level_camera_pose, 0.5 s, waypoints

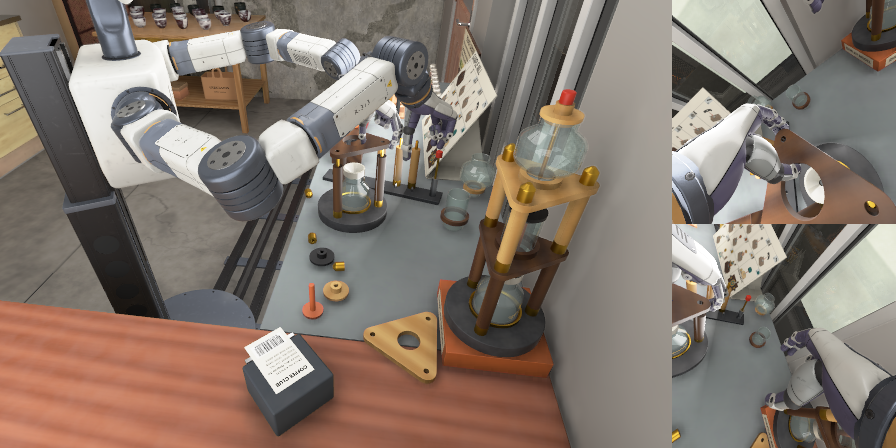R 178 396 771, 0 100 0, 80 0 60, 74, tips 15 2 124, 23 91 126, 7 91 126, -10 40 66, -21 39 59. L 108 482 973, -2 100 -1, -99 -2 11, 55, tips 16 -11 125, 24 -81 125, 7 -81 125, -10 -43 56, -22 -42 51. Base. Camera 710, 0 61 79, 100 0 0
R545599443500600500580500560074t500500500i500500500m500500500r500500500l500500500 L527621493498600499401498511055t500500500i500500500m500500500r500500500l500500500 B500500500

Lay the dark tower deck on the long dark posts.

Rl499500500 L527624493498600499401498511040t501477497i499512499m500511497
